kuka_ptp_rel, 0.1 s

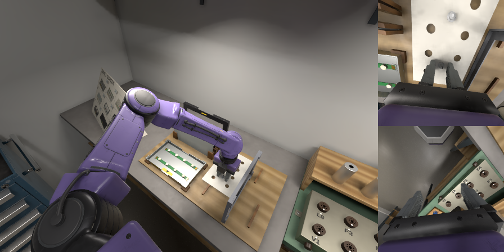R joints 124 74 64 126 66 110 -131, 400 -280 241, 0 0 -100, 57 82 0, 94. L joints 100 40 51 93 -64 -68 -110, 520 222 36, 0 0 -100, 7 -100 0, 29. Torso joints 839. Base. Camera 112 56 701, 55 50 -67, 67 -74 0

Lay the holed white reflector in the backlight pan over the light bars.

; hold
